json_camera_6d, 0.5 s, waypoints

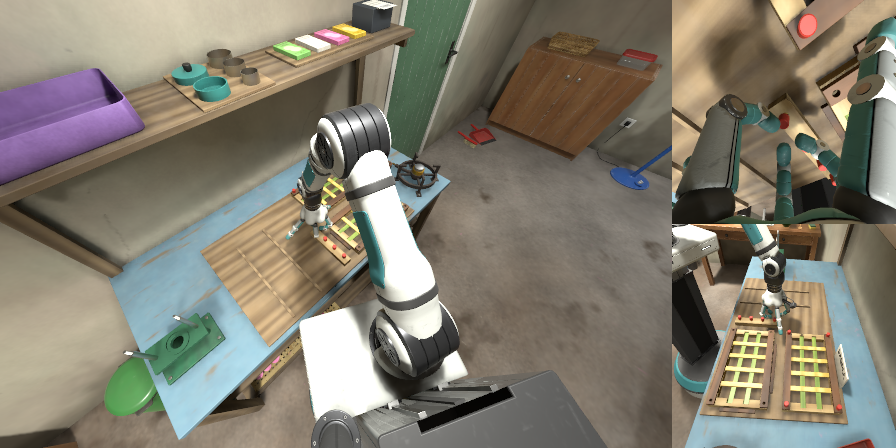R -85 18 978, 0 58 82, 70 58 -41, 26, tips 0 -21 132, 112 -36 130, 13 17 133, -12 17 133, -113 -37 129. Base. Camera 881, 0 -58 -81
{"arm": {"position": [-0.085, 0.018, 0.978], "rotation": [0.715, -0.571, 0.404, 0.699, 0.584, -0.412], "gripper": 0.026, "thumb": [0.000, -0.021, 0.132], "index": [0.112, -0.036, 0.130], "middle": [0.013, 0.017, 0.133], "ring": [-0.012, 0.017, 0.133], "little": [-0.113, -0.037, 0.129]}, "base": [0.000, 0.000, 0.000]}

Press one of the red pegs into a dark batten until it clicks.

{"arm": {"position": [-0.085, 0.032, 0.999], "rotation": [0.715, -0.570, 0.405, 0.700, 0.584, -0.412], "gripper": 0.026, "thumb": [0.000, -0.021, 0.132], "index": [0.113, -0.037, 0.128], "middle": [0.012, 0.017, 0.133], "ring": [-0.012, 0.017, 0.133], "little": [-0.113, -0.037, 0.129]}, "base": [0.000, 0.000, 0.000]}
